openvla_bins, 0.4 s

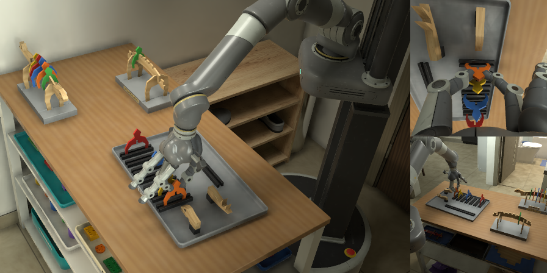R -81 132 1506, -15 80 58, -84 21 -50, 16, tips 0 -21 175, 30 120 161, 0 18 177, -30 120 161. Camera 1127, 9 -78 -62

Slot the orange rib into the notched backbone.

128 124 125 128 128 128 2 128 129 127 128 121 133 128 127 128 128 120 133
